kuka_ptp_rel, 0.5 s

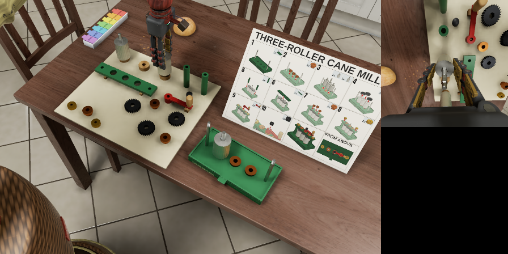R joints -34 52 18 60 0 50 -92, 657 424 102, 0 0 -100, -81 -58 0, 48. Torso joints 258. Camera 356 -373 898, 26 51 -82, 90 -44 1

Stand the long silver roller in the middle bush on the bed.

PTP_REL {A1 2.48, A2 -8.16, A3 -0.25, A4 4.95, A5 0.02, A6 3.48, A7 -1.99}
GRIP(40.9)
